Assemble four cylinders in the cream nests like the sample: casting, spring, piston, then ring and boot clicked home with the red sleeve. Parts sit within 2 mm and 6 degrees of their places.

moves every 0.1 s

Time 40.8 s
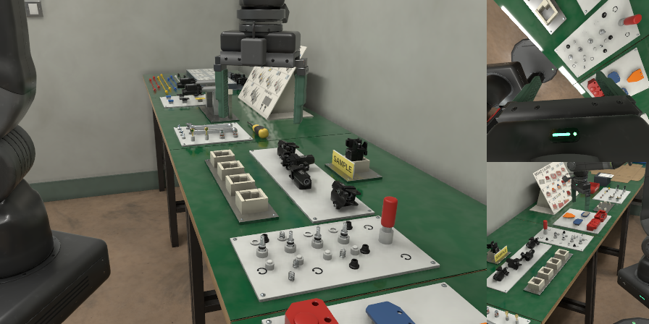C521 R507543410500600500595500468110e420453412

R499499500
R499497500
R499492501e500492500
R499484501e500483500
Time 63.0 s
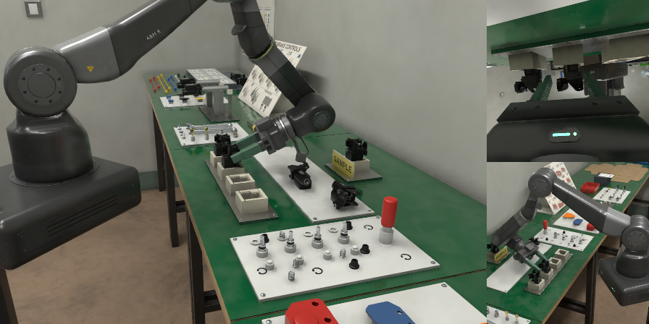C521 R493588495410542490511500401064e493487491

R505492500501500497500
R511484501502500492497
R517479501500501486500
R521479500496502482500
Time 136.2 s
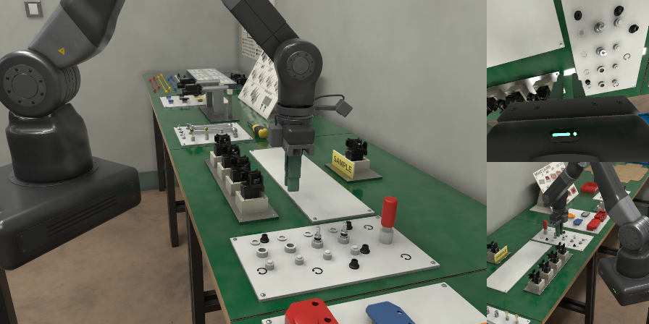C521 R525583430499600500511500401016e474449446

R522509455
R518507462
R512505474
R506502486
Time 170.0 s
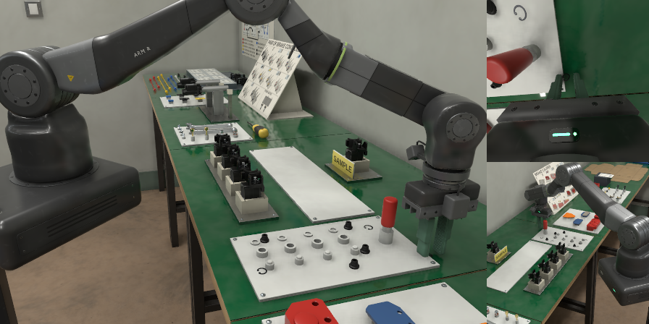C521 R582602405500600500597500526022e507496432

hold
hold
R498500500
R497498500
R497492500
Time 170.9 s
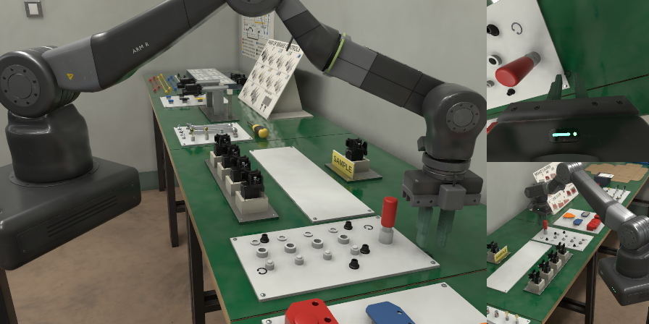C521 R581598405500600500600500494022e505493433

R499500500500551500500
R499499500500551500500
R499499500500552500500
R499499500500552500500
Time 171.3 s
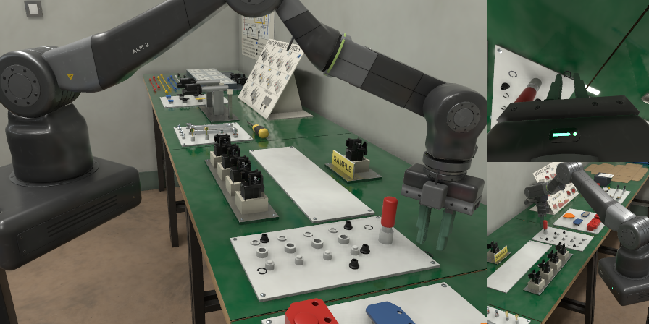C521 R581598405500600500566500425022e505493432

R499500500500548500500
R501502500500529500500
R503504501500510499500
R503505502
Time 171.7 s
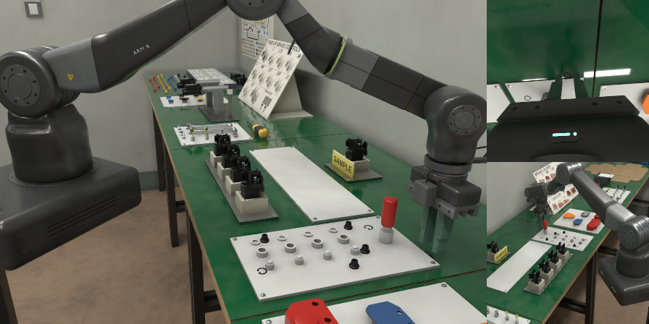C521 R582600405500600500526500403022e506494432

R502504501500500500500
R501506500
R499507500
R497506500
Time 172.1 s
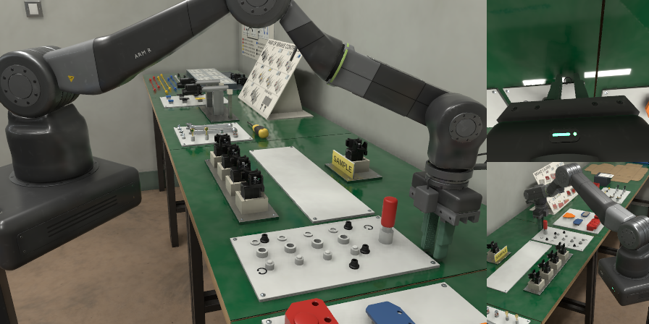C521 R583602406500600500526500403022e507497433

R496504499
hold
hold
R499500500500500500491
hold
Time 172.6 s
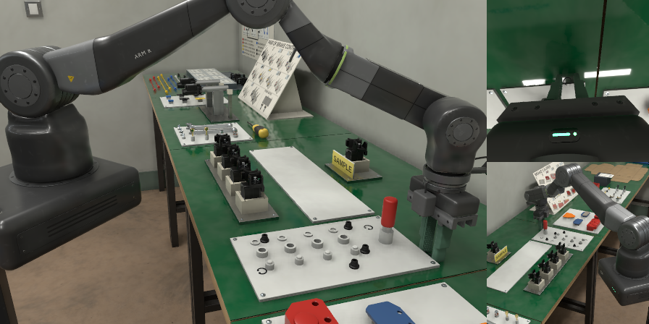C521 R582604406500600500526500403022e507497432

hold
hold
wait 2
R499495500500500500496
R499488501
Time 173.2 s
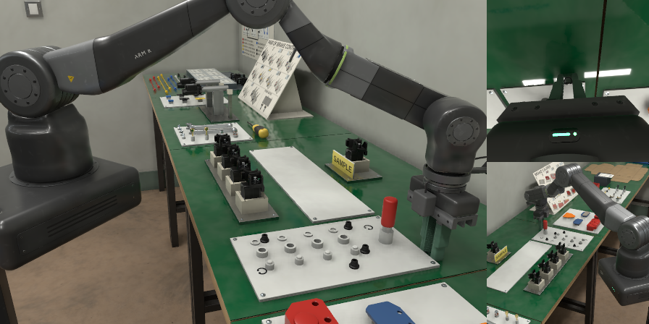C521 R582603405500600500526500403016e507497432

R500482501
R500482500
R500486500
hold
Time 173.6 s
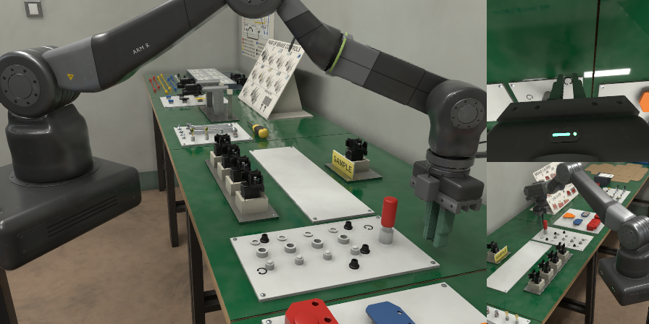C521 R583596406500600500526500403016e506493433

hold
hold
hold
R496490502
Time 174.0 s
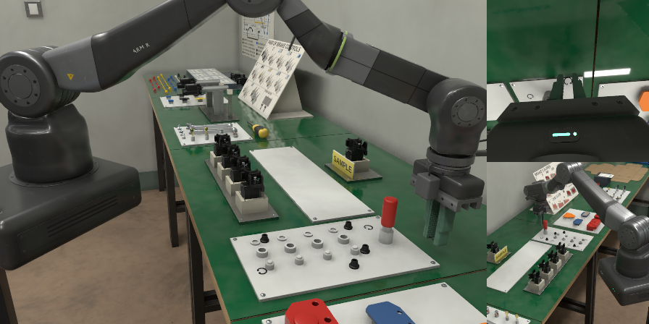C521 R582596406500600500526500403016e506493433

R493478506
R489465510
R484459514
R476464522500501501500
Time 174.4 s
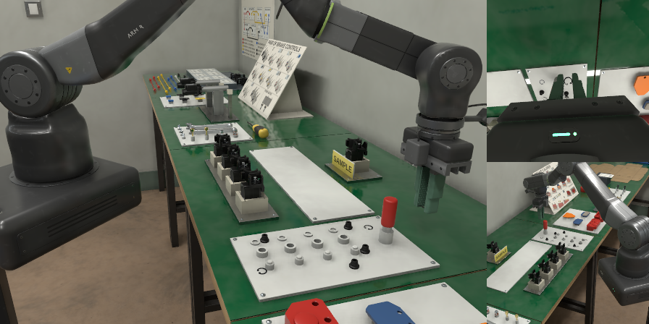C521 R577581411500600500526500403016e500480435

R469476530500502501500
R464488535500502501500
R461495537500502502500
R461499538500502502500
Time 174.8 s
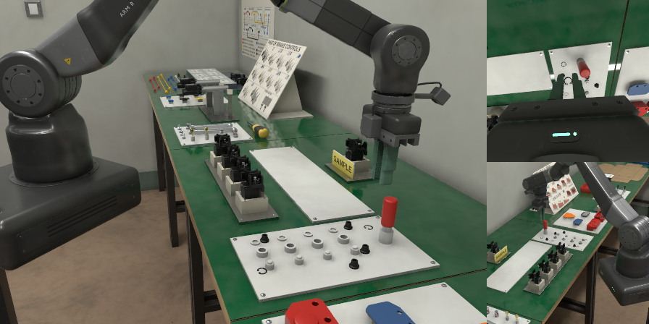C521 R561577427498600500523500403016e490465444

R461500538500502501500
R461499537500502501500
R460499537500502501500
R460499537500502501500
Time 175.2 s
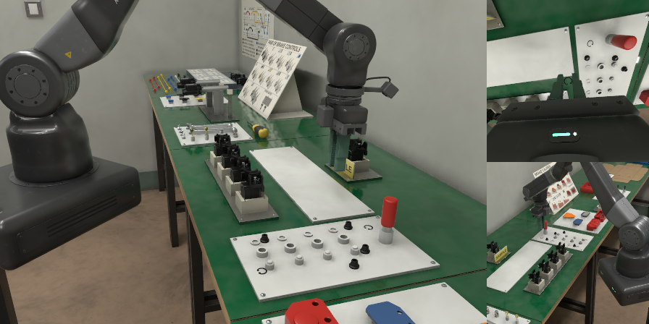C521 R544577444497600499520500402016e481455453

R461499538500502501500
R461499538500502502500
R461499537500502502500
R461499537500502501500
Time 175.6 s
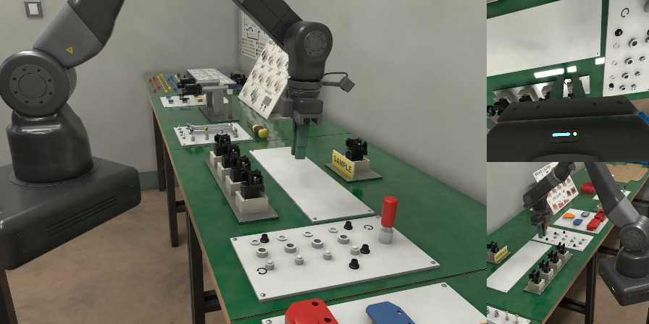C521 R528577461495600499517499401016e471448462

R461500537501502501500
R461500537501502501500
R461499538500502501500
R461499538500502501500
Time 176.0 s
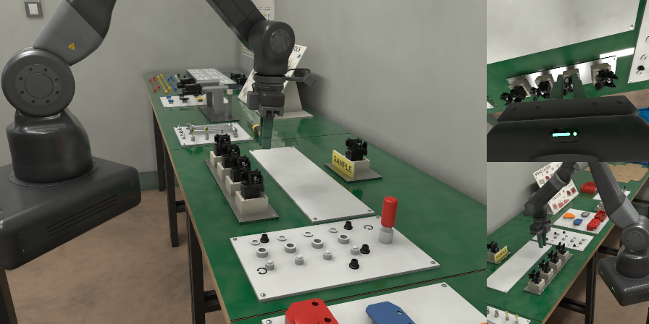C521 R511577478494600499513500401016e462444470

R461499537500502501500
R464501534500502501500
R468504529
R481509517501501501500
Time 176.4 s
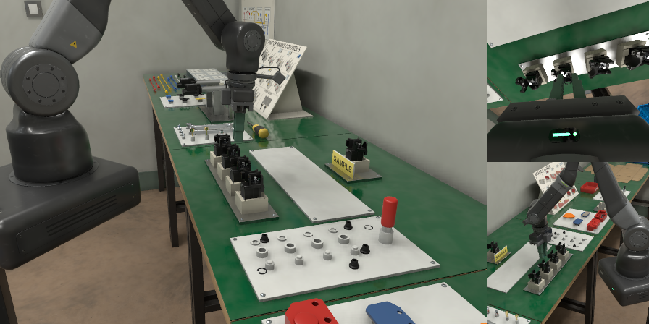C521 R497578492493600499511499401016e453441478

R493512506
R499510500
R499504500
R499501499
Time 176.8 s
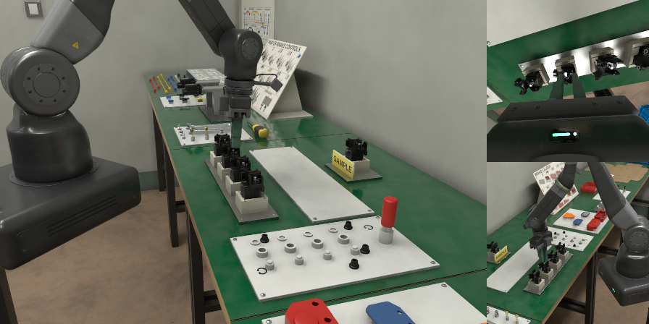C521 R496582492493600499511500401016e455443481

hold
hold
R499499500
R499499500500500500510
R499499500500500500506
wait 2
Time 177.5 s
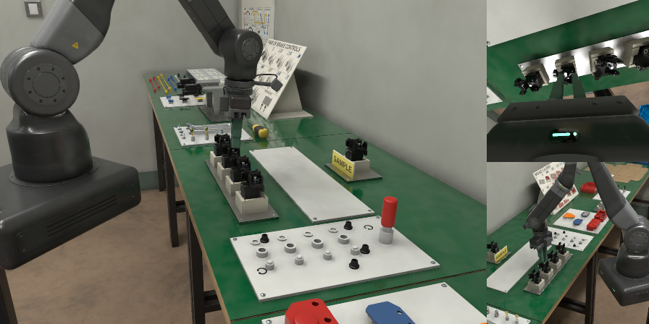C521 R496582492492600499511500401019e455443481

hold
hold
hold
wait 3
R503494496500495500500
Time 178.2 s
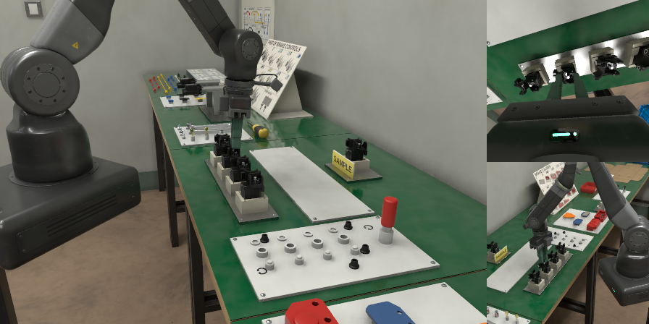C521 R496581492492600499512500401022e455443481

R509489490501489500500
R519492480501484499500
R529498471501480499500
R533503467502477499500
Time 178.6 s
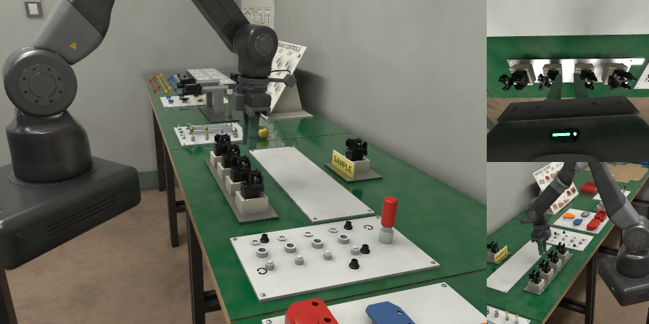C521 R507579482493600499537502407022e458443475

R535506466502475499500
R534509465501474499500
R534510465501474498500
R534510466501473498500
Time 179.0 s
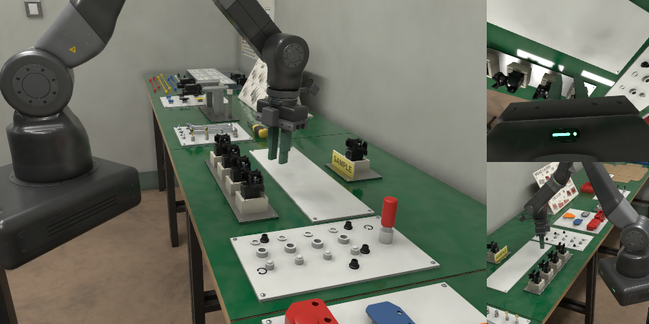C521 R522583467495600500570503429022e470448468

R533510466501473498500
R533511466501473498500
R534510466501473498500
R534510466501473499500
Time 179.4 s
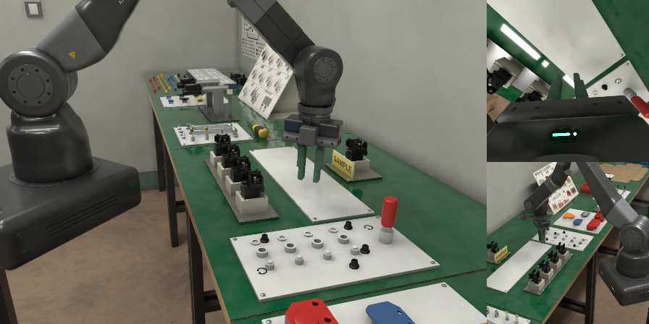C521 R537588452497600500593503463022e480456460

R533510465500474499500
R534510466500474498500
R533510466500473498500
R532510468500474498500
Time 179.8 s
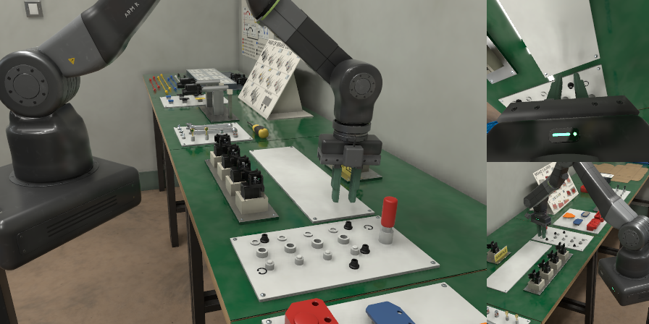C521 R552593436498600500600502503022e490465451

R529509471500477498500
R522506478500483499500
R513504486500489499500
R506501493500495499500
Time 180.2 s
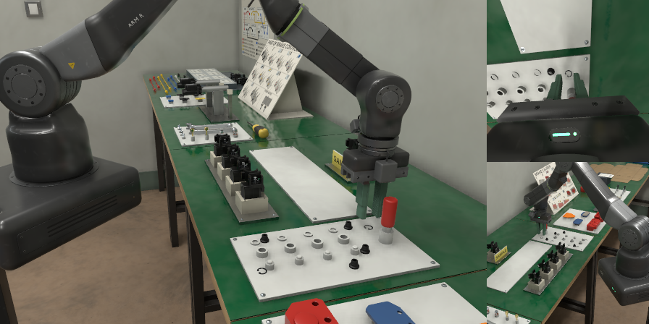C521 R561596428500600500597500526022e496473445

hold
hold
hold
hold
R498506500
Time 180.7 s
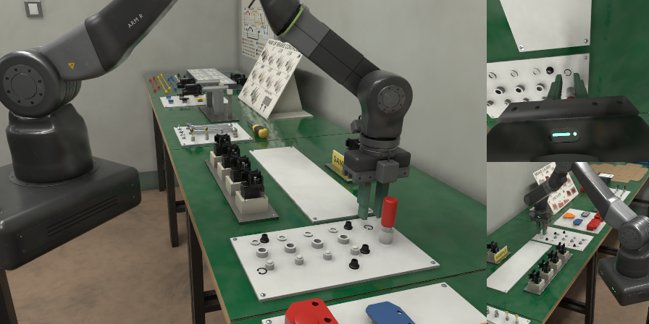C521 R561596427500600500597500526022e496473445

R498513500
R499514500
R499511500
R499506500
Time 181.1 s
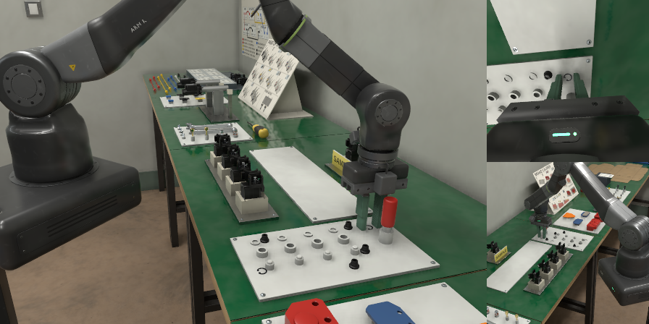C521 R561602427500600500597500526022e498477445

R500501501
R506500502
R513500504500499500500
R520500506
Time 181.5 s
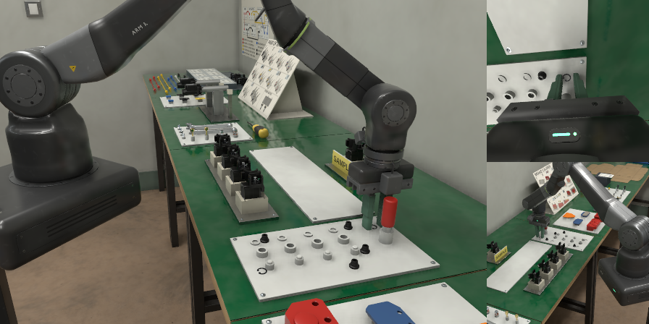C521 R565602429500600500596500526022e500479445

R524500508
R521500507
R516500505
R510500503
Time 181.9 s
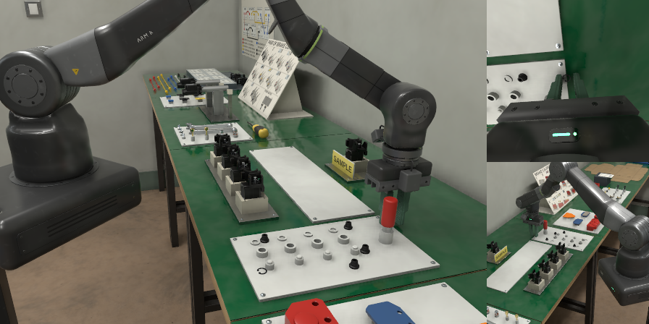C521 R574602431499600500596501527022e503485447

R505500501
hold
hold
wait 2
R498500500
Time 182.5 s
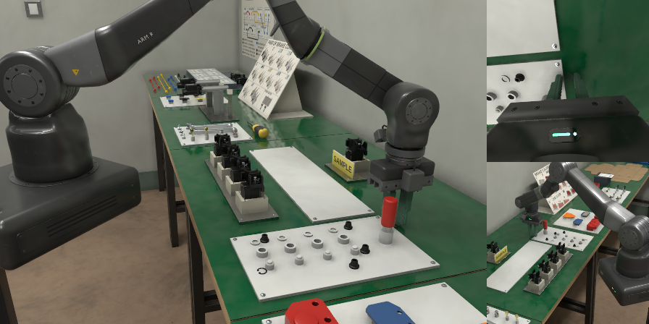C521 R575602431499600500596501527022e503486447

R497498499
R497492499
R498485499500504499500
R499488500500522499500
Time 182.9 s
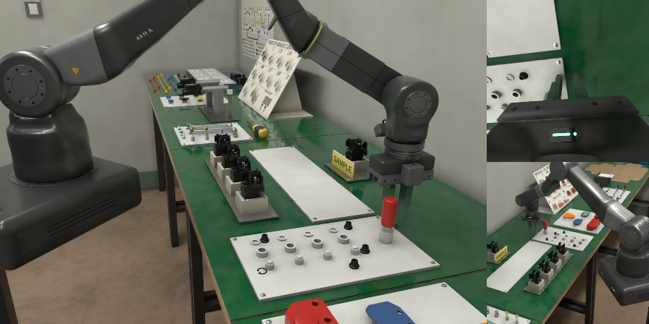C521 R574598431500600500598500520022e502483447

R499495500500541500500
R499499500500550500500
R499499500500551500500
R499499500500551500500
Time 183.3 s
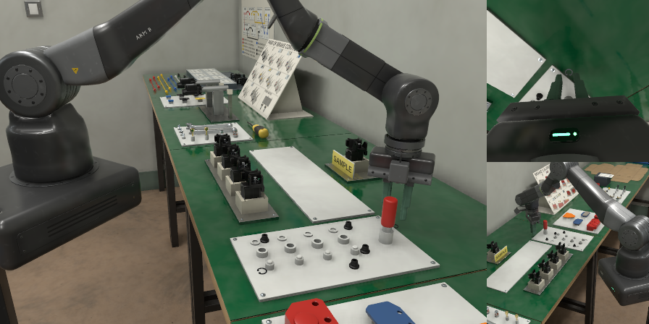C521 R574598431500600500585500448022e502483447

R499499500500552500500
R499499500500552500500
R499500500500548500500
R500502500500529500500
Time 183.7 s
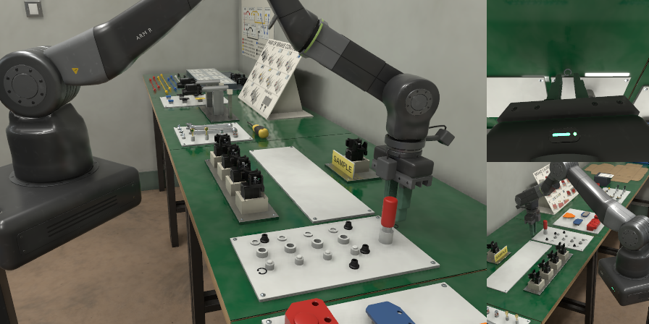C521 R574598431500600500530500404022e502483447

R502504501500510500500
R503505501
R503505501
R501505500
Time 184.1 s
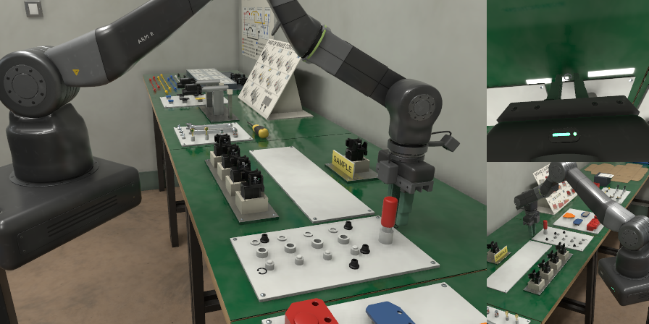C521 R576601432500600500526500403022e503486447

R498507500
R497507499
R497504499
R497501499
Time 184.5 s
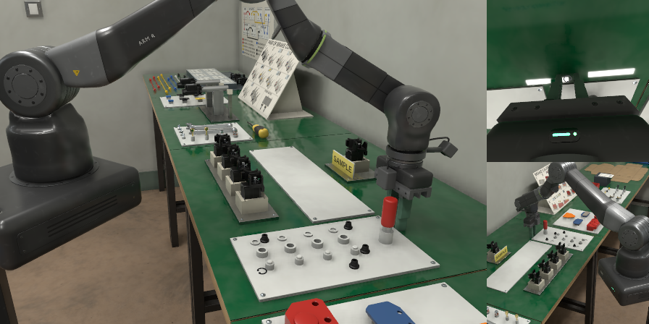C521 R575604431500600500526500404022e504487447

hold
hold
R499500500500500500491
hold
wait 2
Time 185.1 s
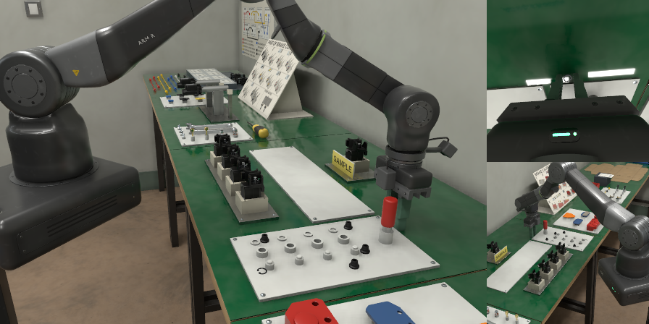C521 R575604431500600500526500403016e504487447

hold
hold
R499498500500500499496
R499492500
R499485500500500500500
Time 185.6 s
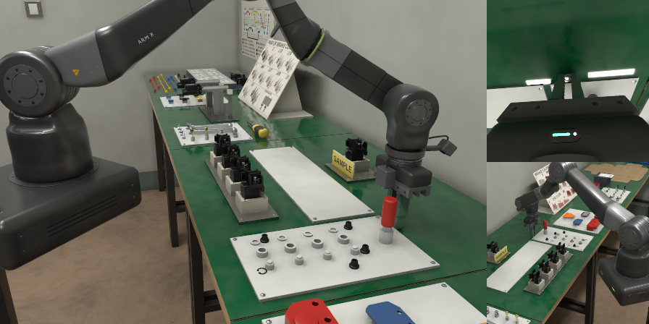C521 R575602431500600500526500403012e503486447

R500482500
hold
R499496500
R499499500
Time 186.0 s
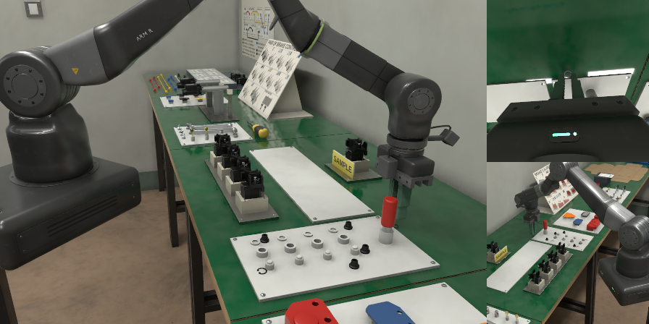C521 R575598431500600500526500404012e502484447

R499499500500500500509
hold
hold
hold
R499499500500499500500
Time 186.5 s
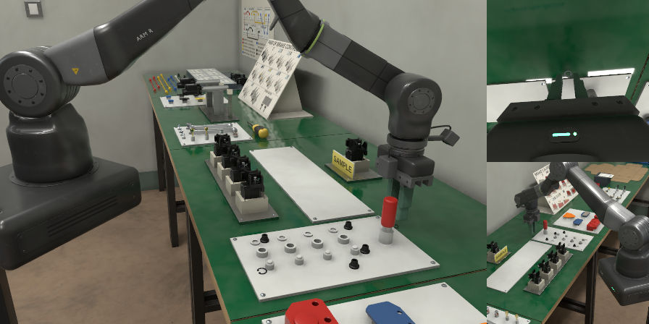C521 R575598432500600500526500404021e502484447

R500500500500497500500
R500501500500495500500
R500500500500494500500
R500499500500495500500
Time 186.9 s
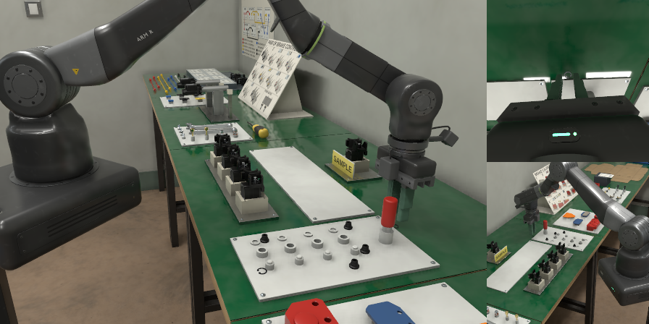C521 R576598432500600500533500405021e503485447

hold
hold
hold
R499506500
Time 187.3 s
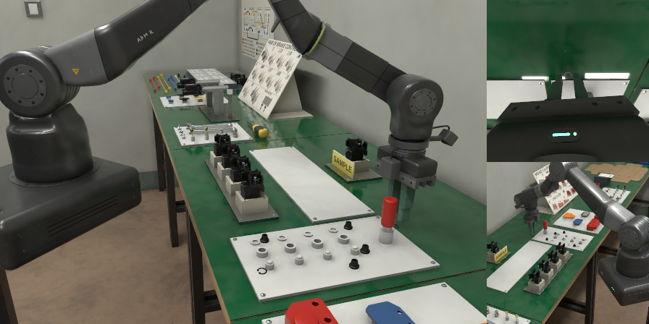C521 R576599432500600500535500406021e503485447

R499512500
R498513500
R498509500
R499504500
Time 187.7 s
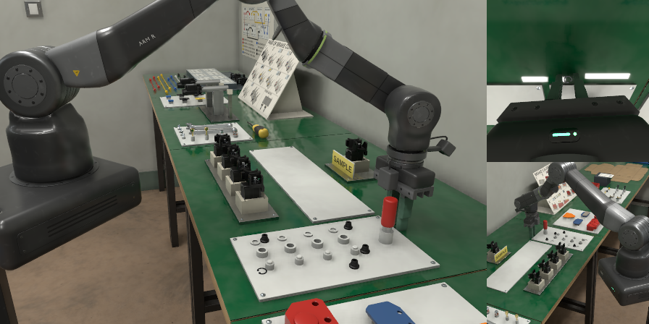C521 R576604432500600500535500406021e504488447

R500500499
R502500492
R505500485
R507500479
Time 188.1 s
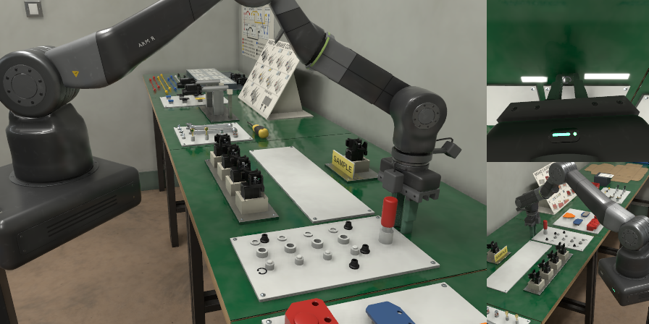C521 R578604428500600500535500406020e505489446

R507500478
R507500478
R507500477
R507500477
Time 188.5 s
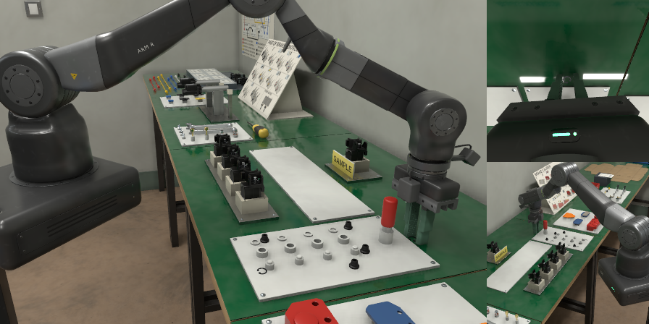C521 R581604418500600500535500406020e506493440

R507500478
R507500478
R507500478
R507500478
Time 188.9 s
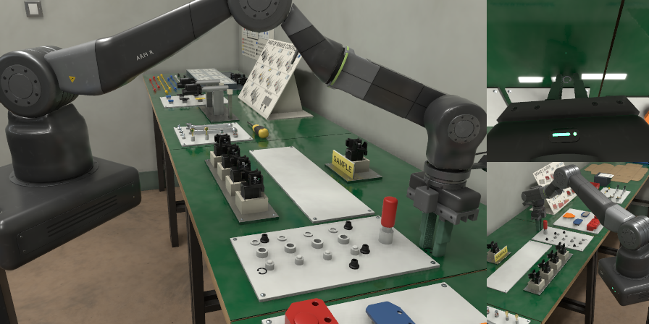C521 R585604408500600500535500406021e508498435

R507500478
R507500478
R508500478
R506500481
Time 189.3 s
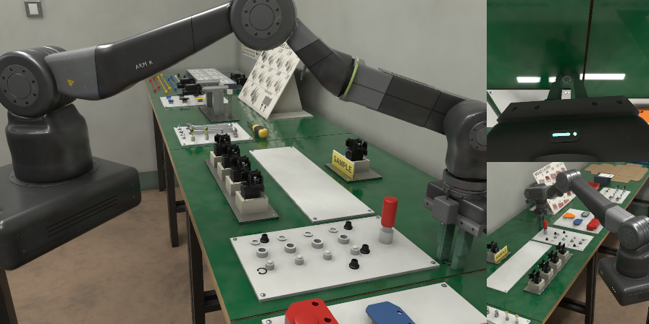C521 R588604399500600500535500406020e509505429

R505500485
R503500490
R501500494
hold
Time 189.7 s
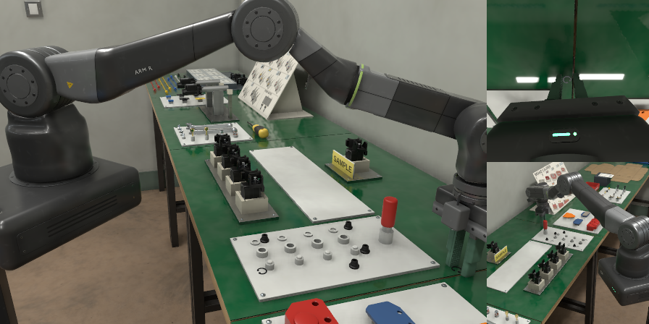C521 R589604395500600500535500406020e510509427

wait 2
R499500501
R498498501
R498491501
R499479501
